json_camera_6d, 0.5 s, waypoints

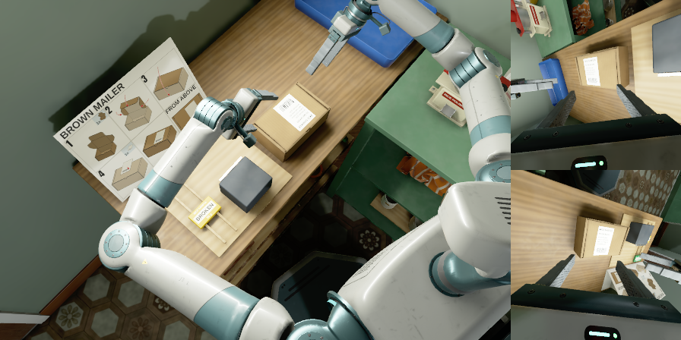R 189 -311 1212, -46 59 66, -53 41 -74, 100. L 19 -162 1151, 44 -16 88, -53 74 40, 100. Base. Camera 2069, 1 -36 -93
{"right": {"position": [0.189, -0.311, 1.212], "rotation": [0.710, 0.693, -0.126, -0.531, 0.411, -0.741], "gripper": 0.100}, "left": {"position": [0.019, -0.162, 1.151], "rotation": [0.721, 0.648, -0.243, -0.535, 0.745, 0.400], "gripper": 0.100}, "base": [0.000, 0.000, 0.000]}

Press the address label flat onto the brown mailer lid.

{"done": true}
